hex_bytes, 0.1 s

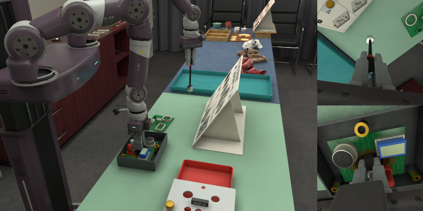R -91 612 893, 0 100 0, -26 0 -97, 15. L 135 414 1269, 0 100 0, -95 0 -31, 13. Base. Camera 1451, -1 45 89, 100 3 0

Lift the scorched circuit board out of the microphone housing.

80580B7E5800800800FFF800800800800800800FFF800800800
